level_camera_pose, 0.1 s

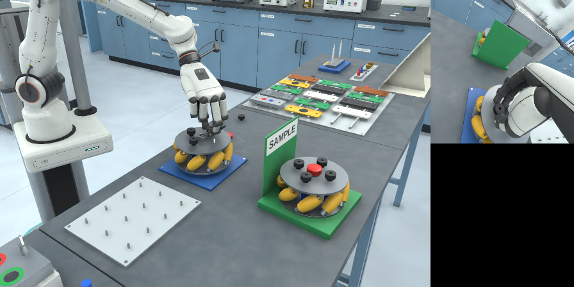R -21 505 1017, 0 100 0, 50 0 -87, 21, tips 15 42 175, 36 83 177, 10 85 178, -15 61 79, -31 59 72. Camera 616, -1 48 87, 100 2 0
R495626504500600500550500413021t500500500i500500500m500500500r500500500l500500500

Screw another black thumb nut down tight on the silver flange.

R495626504500600500550500413037t505494501i499510501m499509500r500499505l501498505
